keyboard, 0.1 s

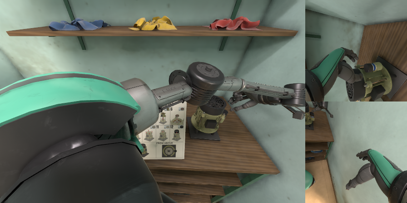R 420 103 -261, 0 100 0, 76 0 66, 96, tips 15 -12 123, 21 106 124, 4 106 125, -13 107 122, -28 104 102. L 410 375 424, -52 81 27, -44 1 -90, 50, tips 15 -14 124, 24 -79 126, 6 -80 125, -10 -40 66, -21 -39 60. Base. Head 57 39. Camera 584, 0 63 77, 100 1 0

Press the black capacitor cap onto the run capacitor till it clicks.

L> a1 r14 s6 x1
